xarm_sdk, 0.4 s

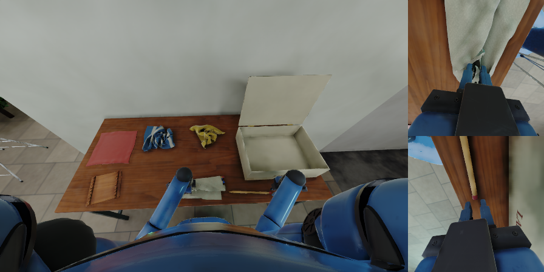R 296 -416 39, 0 0 -100, 100 -6 0, 22. L 336 78 26, 1 0 -100, -100 0 -1, 19. Base. Camera 103 -3 858, 60 -2 -80, -4 -100 0
right.set_servo_cartesian([295.6, -416.0, 38.8, 179.9, -0.1, 86.5])
right.set_gripper_position(199)
left.set_servo_cartesian([335.9, 78.0, 26.5, -179.6, -0.1, -89.8])
left.set_gripper_position(174)
base.move(0.0, 0.0, 0.0)

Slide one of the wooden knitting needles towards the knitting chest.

right.set_servo_cartesian([296.3, -398.5, 44.2, 180.1, -0.1, 86.5])
left.set_servo_cartesian([335.0, 78.4, 27.9, -180.1, 0.1, -89.9])
left.set_gripper_position(175)
base.move(0.0, 0.2, 0.0)
